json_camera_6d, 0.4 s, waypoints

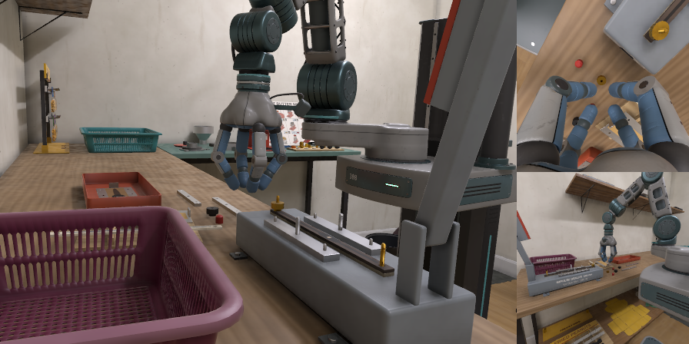R -19 16 779, -6 99 12, -95 -2 -31, 31, tips 0 -25 157, 25 0 157, 0 25 157, -25 0 158. Camera 230, 3 -99 -15
{"arm": {"position": [-0.019, 0.016, 0.779], "rotation": [0.302, 0.136, -0.943, -0.952, -0.015, -0.307], "gripper": 0.031, "thumb": [0.000, -0.025, 0.157], "index": [0.025, 0.000, 0.157], "middle": [0.000, 0.025, 0.157], "ring": [-0.025, 0.000, 0.158]}}

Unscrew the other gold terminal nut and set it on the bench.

{"arm": {"position": [0.001, -0.010, 0.736], "rotation": [-0.551, 0.091, -0.829, -0.833, -0.111, 0.542], "gripper": 0.031, "thumb": [0.000, -0.026, 0.157], "index": [0.026, 0.000, 0.157], "middle": [0.000, 0.025, 0.157], "ring": [-0.026, 0.000, 0.158]}}
